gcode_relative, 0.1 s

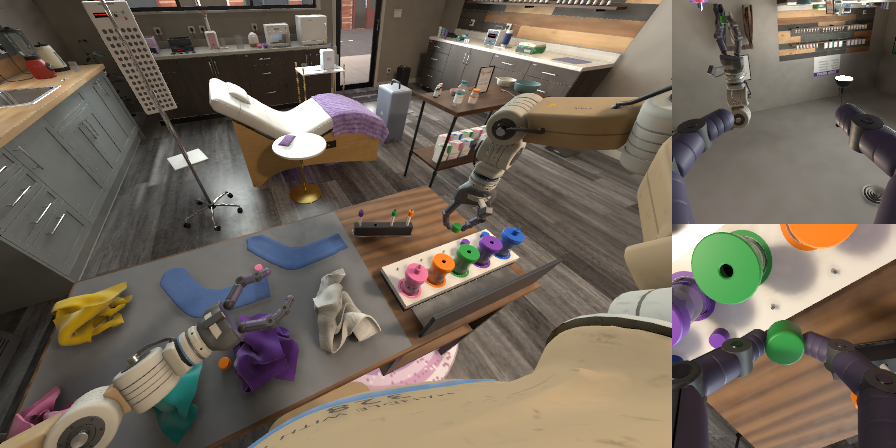R 374 -529 1032, -1 2 -100, 54 84 1, 19, tips 0 -17 145, 0 18 146. L 352 -4 1079, 35 -94 0, 94 35 0, 70, tips 0 43 146, 0 -43 146. Base. Head -22 46. Camera 92 -35 1508, 64 -26 -72, -38 -93 0

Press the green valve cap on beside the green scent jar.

T1 G91 G1 X-4.0 Y7.2 Z5.5 A-0.4 B-0.3 C0.0 S4.1
T2 G91 G1 X-4.0 Y7.4 Z1.7 A-0.4 B-0.3 C0.0 S70.2
M100 (base) 6.1 -11.1 0.0
